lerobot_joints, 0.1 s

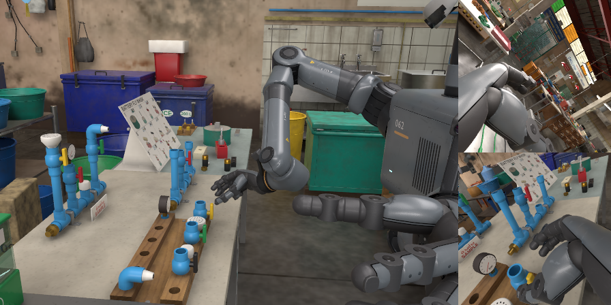R joints 101 65 -117 128 -142 96 24, 511 -258 60, 82 -1 -57, -2 -100 0, 57, tips 16 10 123, 27 84 125, 6 83 124, -13 40 66. L joints -8 39 23 135 -13 -59 139, 495 504 344, 100 0 7, 0 -100 1, 96, tips 17 13 122, 29 -106 123, 6 -107 125, -18 -107 121. Torso joints 548. Base. Camera 595 738 479, -11 -95 -29, -99 10 2
{"right_j1.pos": 100.6, "right_j2.pos": 64.6, "right_j3.pos": -116.9, "right_j4.pos": 128.1, "right_j5.pos": -142.3, "right_j6.pos": 96.4, "right_j7.pos": 24.1, "right_grip.pos": 59, "right_thumb_x.pos": 16.4, "right_thumb_y.pos": 10.2, "right_thumb_z.pos": 123.2, "right_index_x.pos": 26.9, "right_index_y.pos": 83.6, "right_index_z.pos": 124.8, "right_middle_x.pos": 5.6, "right_middle_y.pos": 83.5, "right_middle_z.pos": 124.4, "right_ring_x.pos": -13.1, "right_ring_y.pos": 40.3, "right_ring_z.pos": 66.4, "left_j1.pos": -8.3, "left_j2.pos": 39.3, "left_j3.pos": 22.6, "left_j4.pos": 134.7, "left_j5.pos": -12.9, "left_j6.pos": -59.1, "left_j7.pos": 139.1, "left_grip.pos": 100, "left_thumb_x.pos": 16.8, "left_thumb_y.pos": 12.6, "left_thumb_z.pos": 122.0, "left_index_x.pos": 29.1, "left_index_y.pos": -106.0, "left_index_z.pos": 123.5, "left_middle_x.pos": 5.6, "left_middle_y.pos": -106.9, "left_middle_z.pos": 124.6, "left_ring_x.pos": -18.0, "left_ring_y.pos": -107.0, "left_ring_z.pos": 121.0, "t1.pos": 548.0, "forward.pos": 0.0, "left.pos": 0.0, "turn_left.pos": 0.0}

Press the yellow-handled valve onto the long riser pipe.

{"right_j1.pos": 98.8, "right_j2.pos": 62.7, "right_j3.pos": -117.1, "right_j4.pos": 123.8, "right_j5.pos": -143.9, "right_j6.pos": 94.1, "right_j7.pos": 23.3, "right_grip.pos": 48, "right_thumb_x.pos": 16.4, "right_thumb_y.pos": 16.1, "right_thumb_z.pos": 123.2, "right_index_x.pos": 26.9, "right_index_y.pos": 78.7, "right_index_z.pos": 124.8, "right_middle_x.pos": 5.6, "right_middle_y.pos": 78.6, "right_middle_z.pos": 124.4, "right_ring_x.pos": -13.2, "right_ring_y.pos": 40.3, "right_ring_z.pos": 66.5, "left_j1.pos": -8.3, "left_j2.pos": 39.3, "left_j3.pos": 22.6, "left_j4.pos": 134.7, "left_j5.pos": -12.9, "left_j6.pos": -59.1, "left_j7.pos": 139.1, "left_grip.pos": 100, "left_thumb_x.pos": 16.8, "left_thumb_y.pos": 12.6, "left_thumb_z.pos": 122.0, "left_index_x.pos": 29.1, "left_index_y.pos": -105.9, "left_index_z.pos": 123.5, "left_middle_x.pos": 5.6, "left_middle_y.pos": -106.9, "left_middle_z.pos": 124.6, "left_ring_x.pos": -18.0, "left_ring_y.pos": -107.0, "left_ring_z.pos": 121.0, "t1.pos": 548.0, "forward.pos": 0.0, "left.pos": 0.0, "turn_left.pos": 0.0}
